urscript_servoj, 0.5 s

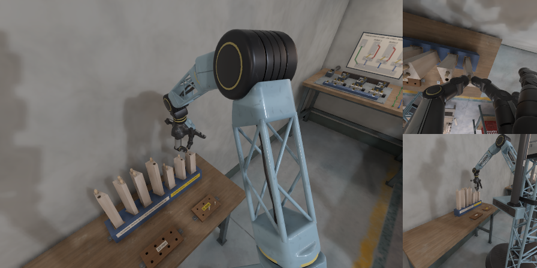R joints -9 32 12 99 -16 52 74, 710 181 255, 2 -11 -99, 72 -69 9, 2, tips 0 -13 175, 30 110 168, 0 12 177, -30 111 168. Torso joints 466. Base. Camera 25 193 908, 76 -10 -64, -13 -99 0
servoj([-0.1570, 0.5514, 0.2134, 1.7192, -0.2766, 0.9146, 1.2836])
rq_move(252)
set_thumb([0.000, -0.013, 0.175])
set_index([0.030, 0.110, 0.168])
set_middle([0.000, 0.012, 0.177])
set_ring([-0.030, 0.111, 0.168])
set_torso([0.466])
set_base([0.000, 0.000, 0.0000])

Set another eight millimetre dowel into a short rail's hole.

servoj([-0.1578, 0.5533, 0.2124, 1.7188, -0.2764, 0.9136, 1.2835])
rq_move(244)
set_thumb([0.000, -0.017, 0.176])
set_middle([0.000, 0.014, 0.178])
set_ring([-0.030, 0.112, 0.168])
set_base([0.000, 0.000, -0.0002])
